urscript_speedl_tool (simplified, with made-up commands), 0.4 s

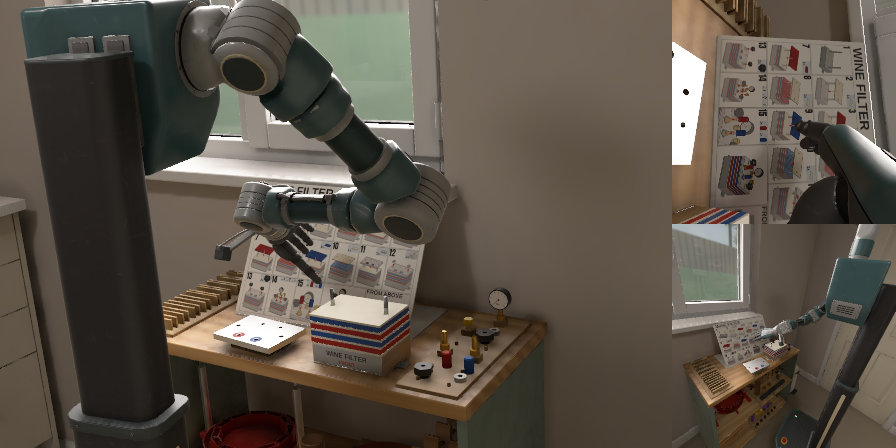R -90 537 1591, 57 80 18, -25 -5 97, 96, tips 15 -12 123, 25 132 109, 4 125 121, -15 125 114, -35 118 92. Base. Camera 701, -2 27 96, 100 7 0

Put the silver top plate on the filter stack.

speedl(in_tool([0.202, 0.048, 0.009, 0.36, 0.76, 1.07]), a=5)
rq_move(0)
set_thumb([0.000, 0.000, 0.000])
set_index([0.000, 0.000, 0.000])
set_middle([0.000, 0.000, 0.000])
set_ring([0.000, 0.000, 0.000])
set_little([0.000, 0.000, 0.000])
set_base([0.000, 0.000, 0.000])
